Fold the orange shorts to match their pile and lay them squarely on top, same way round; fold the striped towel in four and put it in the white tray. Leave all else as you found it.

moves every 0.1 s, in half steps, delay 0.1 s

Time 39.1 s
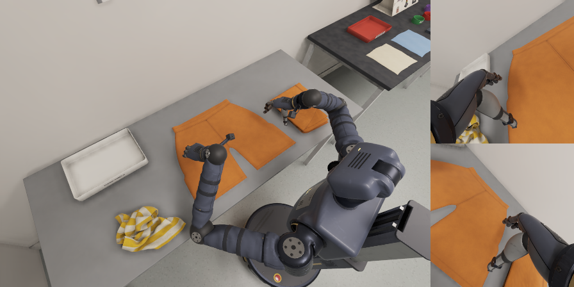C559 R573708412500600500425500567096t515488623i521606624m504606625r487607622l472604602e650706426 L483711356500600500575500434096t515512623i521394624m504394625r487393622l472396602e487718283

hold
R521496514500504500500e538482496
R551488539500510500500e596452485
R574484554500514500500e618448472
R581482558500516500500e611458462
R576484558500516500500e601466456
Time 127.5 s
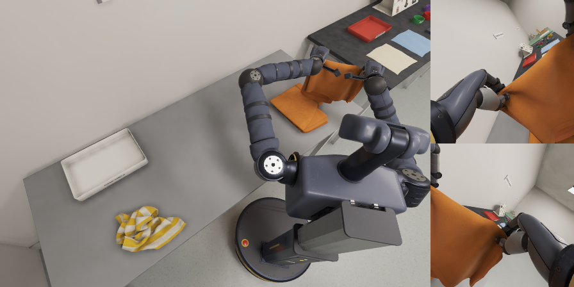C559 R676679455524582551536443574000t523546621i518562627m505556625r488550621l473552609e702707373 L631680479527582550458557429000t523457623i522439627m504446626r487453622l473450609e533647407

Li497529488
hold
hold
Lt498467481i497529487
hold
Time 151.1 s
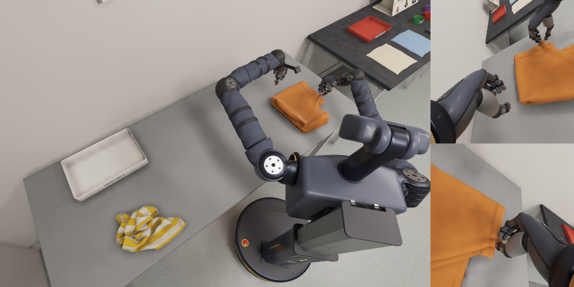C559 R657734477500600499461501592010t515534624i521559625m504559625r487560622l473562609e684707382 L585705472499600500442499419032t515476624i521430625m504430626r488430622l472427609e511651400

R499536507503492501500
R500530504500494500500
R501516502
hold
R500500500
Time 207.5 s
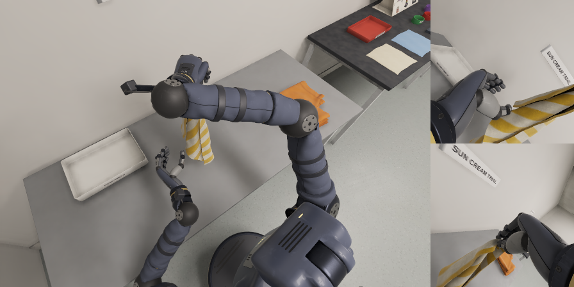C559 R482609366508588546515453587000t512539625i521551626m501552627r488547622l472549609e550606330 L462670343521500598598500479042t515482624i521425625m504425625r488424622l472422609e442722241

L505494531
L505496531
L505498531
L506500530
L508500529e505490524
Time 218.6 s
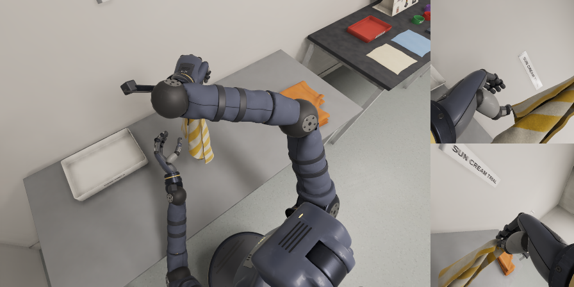C559 R482609366508588546515453587000t512539625i521551626m501552627r488547622l472549609e550606330 L458675360540465585591526468042t515482624i521425625m504425625r488424622l472422609e468742246

L497510504524510508500
L497510504524510508500
L497508504524510508500e536500527
L497506504522510509500e517494525
L496504502521508507500e506490521
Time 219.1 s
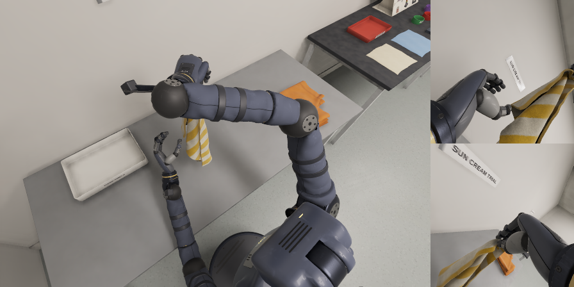C559 R482609366508588546515453587000t512539625i521551626m501552627r488547622l472549609e550606330 L457677361551451571585541467042t515482624i521425625m504425625r488424622l472422609e480743253

L499506503521508505500
L499504503519508506500e489486519
L499504503517508507500e479484515
L497504504516506505500e479484513
L499504503513504504500
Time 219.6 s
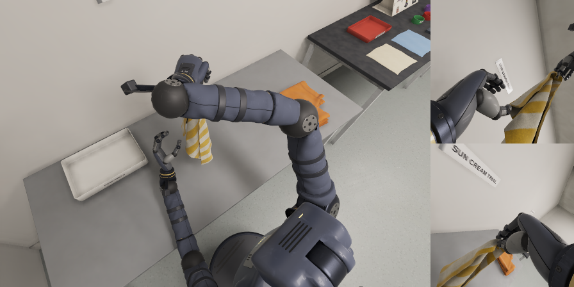C559 R482609366508588546515453587000t512539625i521551626m501552627r488547622l472549609e550606330 L457678361558443558580551469042t515482624i521425625m504425625r488424622l472422609e477739258

L499502503508504503500
hold
hold
L501500497
hold
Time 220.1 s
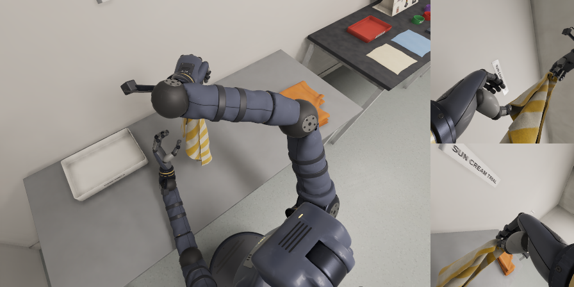C559 R482609366508588546515453587000t512539625i521551626m501552627r488547622l472549609e550606330 L457678361560441554579553470042t515482624i521425625m504425625r488424622l472422609e476738259

hold
hold
hold
L500500500
hold
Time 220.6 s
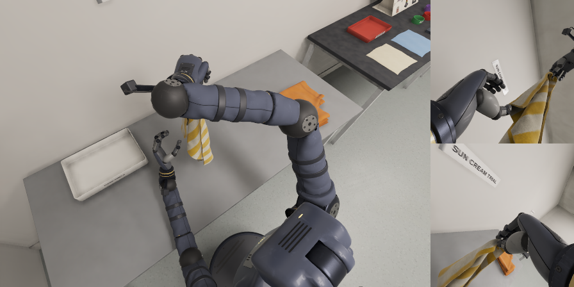C559 R482609366508588546515453587000t512539625i521551626m501552627r488547622l472549609e550606330 L457679361560441554579553470042t515482624i521425625m504425625r488424622l472422609e476738259

hold
hold
hold
hold
hold
hold
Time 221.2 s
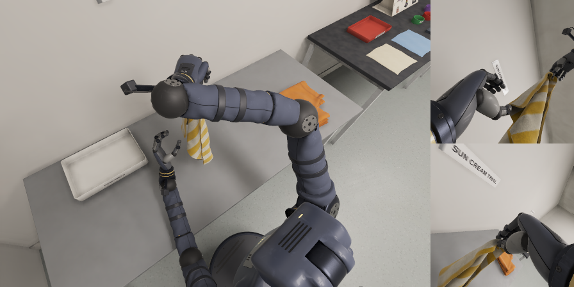C559 R482609366508588546515453587000t512539625i521551626m501552627r488547622l472549609e550606330 L457679361560441554579553470042t515482624i521425625m504425625r488424622l472422609e476738259

hold
hold
hold
hold
hold
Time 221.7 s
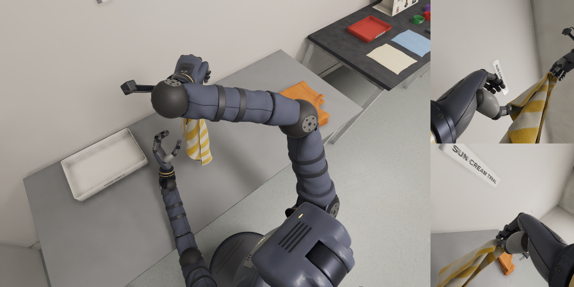C559 R482609366508588546515453587000t512539625i521551626m501552627r488547622l472549609e550606330 L457679361560441554579553470042t515482624i521425625m504425625r488424622l472422609e476738259

hold
hold
hold
hold
hold
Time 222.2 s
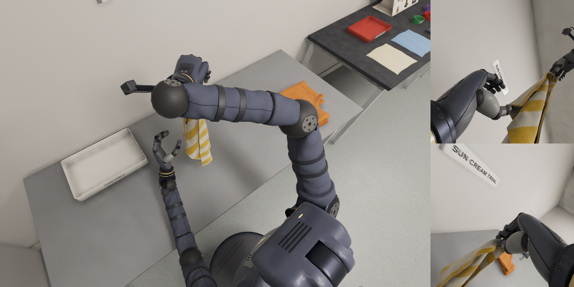C559 R482609366508588546515453587000t512539625i521551626m501552627r488547622l472549609e550606330 L457679361560441554579553470042t515482624i521425625m504425625r488424622l472422609e476738259

hold
hold
hold
hold
hold
hold
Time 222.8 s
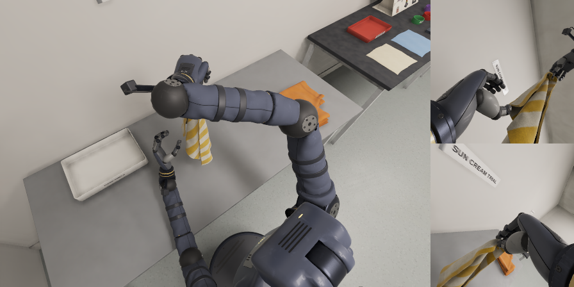C559 R482609366508588546515453587000t512539625i521551626m501552627r488547622l472549609e550606330 L457679361560441554579553470042t515482624i521425625m504425625r488424622l472422609e476738259

hold
hold
hold
hold
hold
hold
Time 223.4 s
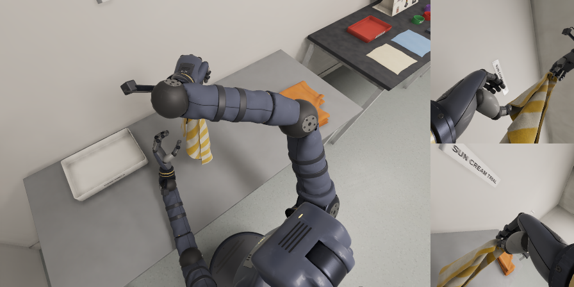C559 R482609366508588546515453587000t512539625i521551626m501552627r488547622l472549609e550606330 L457679361560441554579553470042t515482624i521425625m504425625r488424622l472422609e476738259

hold
hold
hold
hold
hold
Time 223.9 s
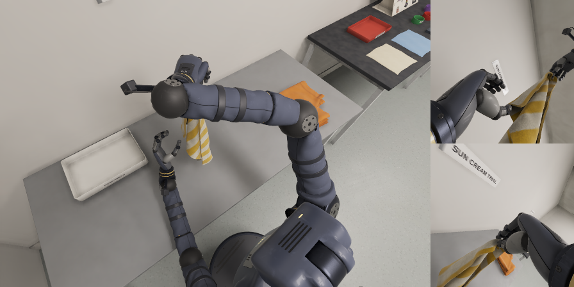C559 R482609366508588546515453587000t512539625i521551626m501552627r488547622l472549609e550606330 L457679361560441554579553470042t515482624i521425625m504425625r488424622l472422609e476738259

hold
hold
hold
hold
hold
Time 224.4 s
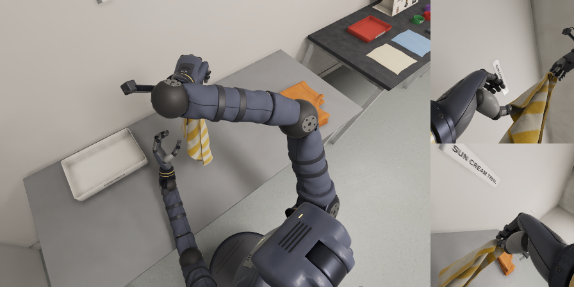C559 R482609366508588546515453587000t512539625i521551626m501552627r488547622l472549609e550606330 L457679361560441554579553470042t515482624i521425625m504425625r488424622l472422609e476738259

L503500505e494494501
L505498509e491492505
L505498511501500502500e493492508
L506498513e496492509
L507496514e496490511
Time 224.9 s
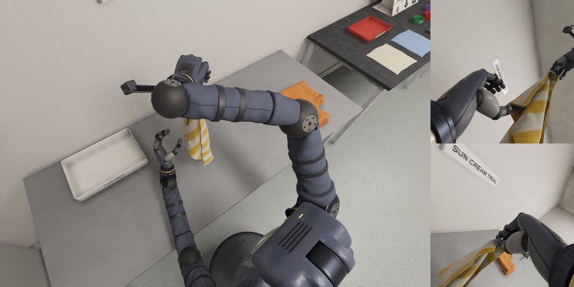C559 R482609366508588546515453587000t512539625i521551626m501552627r488547622l472549609e550606330 L458678364560442554579554470042t515482624i521425625m504425625r488424622l472422609e475736260

L509496513e496490509
L509494513e496492509
L507494514e496492509
L508492512e496492509
L509490509e496492506
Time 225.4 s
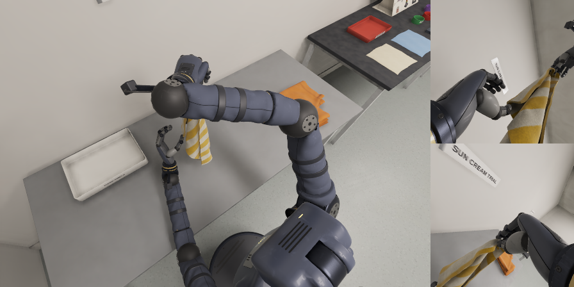C559 R482609366508588546515453587000t512539625i521551626m501552627r488547622l472549609e550606330 L460677368560442554579553470042t515482624i521425625m504425625r488424622l472422609e474734263

L509486509502498499500e495492507
L508484507
L506484508500500500500
L505482506e491492505
L506480504e489492501
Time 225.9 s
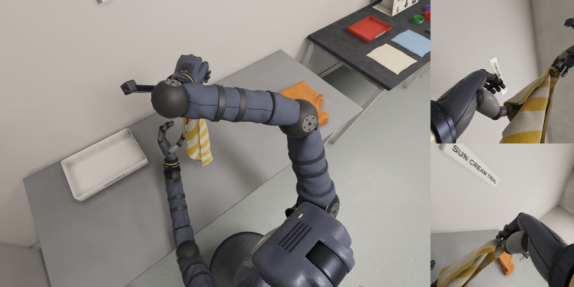C559 R482609366508588546515453587000t512539625i521551626m501552627r488547622l472549609e550606330 L462673370560441554579553471042t515482624i521425625m504425625r488424622l472422609e472732265

L506482504e492492502
L504484503e492492502
L504484503e492494502
L504484503e492494502
L504486503e492494502
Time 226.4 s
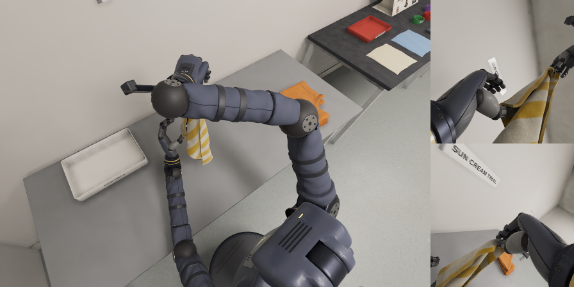C559 R482609366508588546515453587000t512539625i521551626m501552627r488547622l472549609e550606330 L463668371560441554579554471042t515482624i521425625m504425625r488424622l472422609e470730265

L503488501e491494500
L504490498e493496499
L502494499
hold
hold
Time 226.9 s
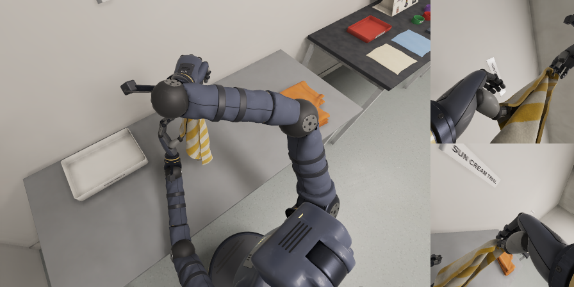C559 R482609366508588546515453587000t512539625i521551626m501552627r488547622l472549609e550606330 L464666371560441554579553471042t515482624i521425625m504425625r488424622l472422609e469729265

hold
hold
hold
hold
hold
